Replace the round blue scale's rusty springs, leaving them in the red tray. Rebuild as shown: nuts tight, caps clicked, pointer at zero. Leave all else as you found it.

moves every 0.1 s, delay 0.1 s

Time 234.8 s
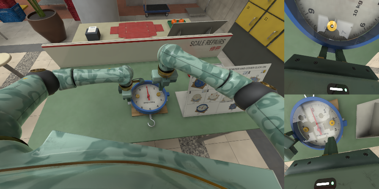C558 R524617330500600500600500508000e584568289 L478644332500600500509500400024e413572307 E509558

hold
hold
hold
R516514508 L499499500
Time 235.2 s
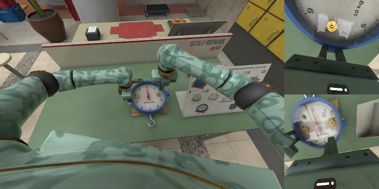C558 R524617330500600500600500508000e584568289 L478645332502600500510500400024e412573306 E509558

R530528516
R530536516e505521485
R521535511
R511529505
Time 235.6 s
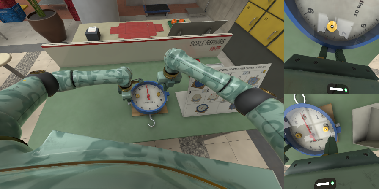C558 R533627335500600500600500508000e586573285 L478645332502600500510500400024e412573306 E509558

R504522502
R500514500 L500501499
R500509499 L500503499
R500506500 L500505499
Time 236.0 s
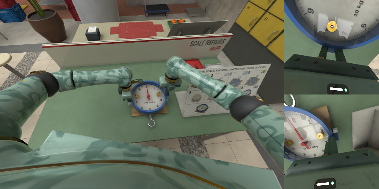C558 R536637336500600500600500508000e585578282 L478645332502600500510500400024e412573306 E509558

R500508500 L500506499
R500509499 L500507499
R500507500 L500505499
R499499500 L500502499
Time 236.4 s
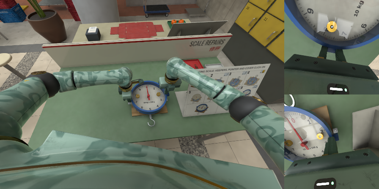C558 R536638337500600501600500508000e585578283 L479646333502600501510500400024e412573307 E509558

R499492499 L500498499
R500490499 L500497499
L500496500
hold
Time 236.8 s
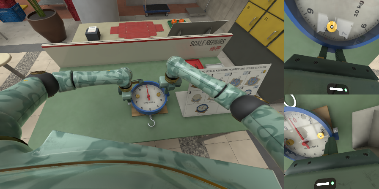C558 R536635336500600500600500508000e586577282 L479646332502600501510500400024e412573306 E509558

L500495500
hold
hold
R501483494500500500540 L500496500
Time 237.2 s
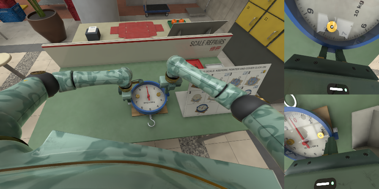C558 R536635336500600500600500508000e586577282 L479646332502600501510500400024e412573306 E509558

R503467487500500500540 L500497500
R506463477500500500540
R508467469500500500536 L500498499499500501526
R509470465
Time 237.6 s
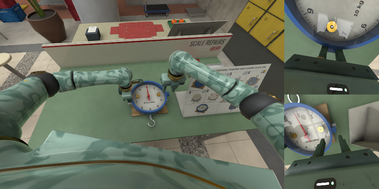C558 R538625331500600501600500508043e592573282 L479646332502600500510500400024e412573306 E509558

R509472466
R506482477
R502493491 L499497500
L499481500
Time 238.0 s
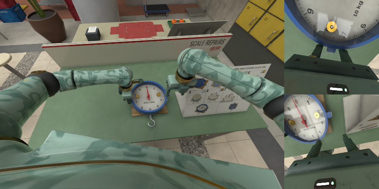C558 R541614319500600502600500508070e602567279 L479645332501600500510500400050e412573306 E509558

L499463500500500500520
L498456497
L495458494
L486465485500500501500
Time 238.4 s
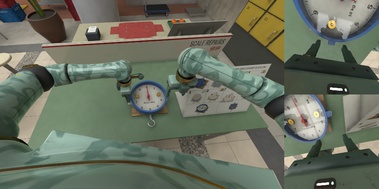C558 R541614319500600501600500508070e602566279 L478633331501600500510500400070e410567308 E509558

L476473476
L471478471
L470479470
L470479469
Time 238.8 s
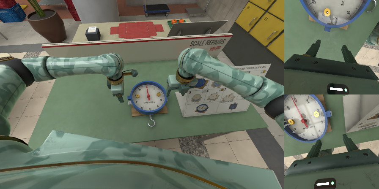C558 R541614319500600501600500508070e602566279 L470620323501600501510501400070e399559306 E509558

L472481471
L482488481
hold
hold
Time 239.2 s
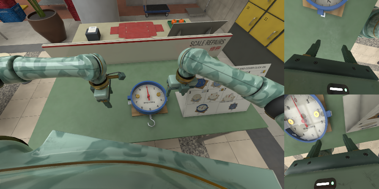C558 R541614319500600501600500508070e602566280 L459613313501600501510501401070e388553299 E509558

hold
hold
hold
L499500499
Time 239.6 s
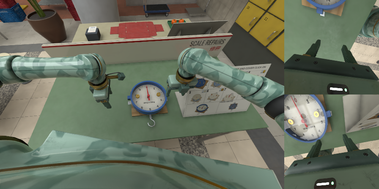C558 R541614319500600501600500508070e602566279 L459613312501600500510500400070e388553299 E509558

hold
hold
hold
hold
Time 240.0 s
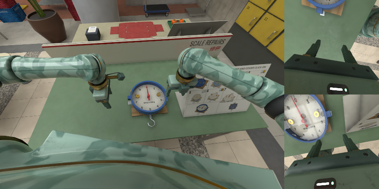C558 R541614319500600501600500508070e602566279 L459613312501600500510500400070e388553299 E509558

hold
hold
hold
hold
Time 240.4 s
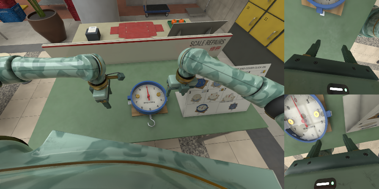C558 R541614319500600501600500508070e602566279 L459613312501600500510500400070e388553299 E509558

done
